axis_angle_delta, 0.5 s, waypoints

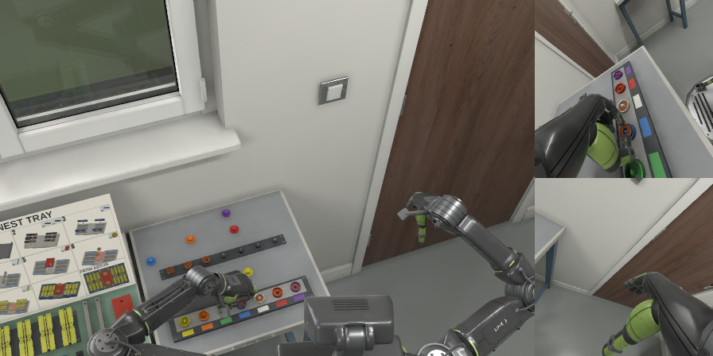R 451 -279 1039, 0 0 -100, 100 0 0, 96, tips 15 -12 123, 21 106 124, 4 106 125, -13 107 122, -28 104 102. L 357 215 819, -1 0 -100, -43 90 0, 9, tips 18 -29 107, 18 -62 108, 7 -44 66, -10 -41 59, -22 -41 54. Base. Camera -444 207 2406, 62 -5 -78, -8 -100 0

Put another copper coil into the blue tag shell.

right position: 0.0 0.0 0.0; rotation: 1.00 0.06 -0.08 0.1
left position: 0.1 0.0 0.6; rotation: 0.05 -0.66 -0.75 0.7; gripper: 1.6; thumb: 0.0 0.6 0.0; index: 0.0 -0.6 0.0; middle: 0.0 0.0 0.0; ring: 0.0 0.0 0.0; little: 0.0 0.0 0.0
base: 0.0 0.0 0.0
